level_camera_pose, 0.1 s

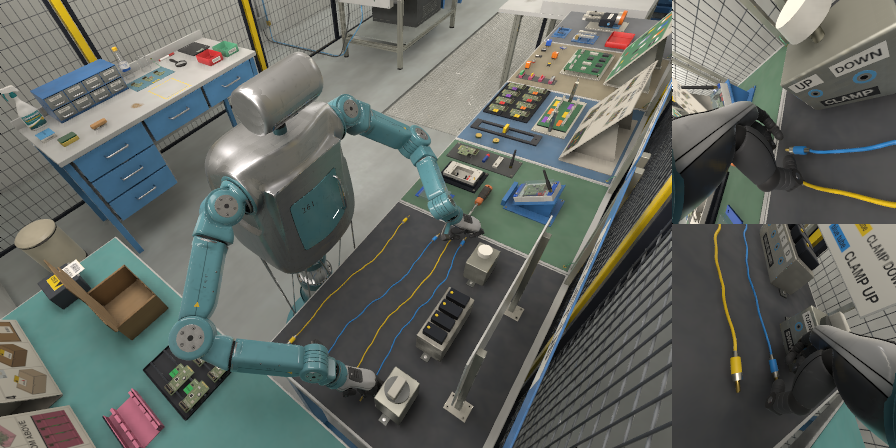R -60 1038 306, -3 98 -18, 100 3 5, 17, tips 17 24 106, 17 70 107, 6 43 74. L 322 1036 810, -4 98 17, -100 -3 -4, 18, tips 17 -24 106, 17 -70 107, 6 -43 74. Base. Camera 1056, -9 74 66, 99 13 0
R485759326497598482600503505017t500500500i500500500m500500500 L580759453496598517400497496018t500500500i500500500m500500500 B500500500

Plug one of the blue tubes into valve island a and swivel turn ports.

R486762327497599483600504504018 L580762452496598517400497496017t501500500
